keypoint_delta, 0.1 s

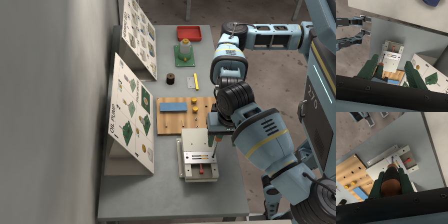R 209 966 773, -1 100 1, -24 1 -97, 29. L 185 847 637, 0 100 9, -100 0 -5, 60. Base. Camera 1193, 2 75 66, 100 -3 0

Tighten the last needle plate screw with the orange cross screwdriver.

R497500503485500472519500528 L500500500500501500500501500 B500500500
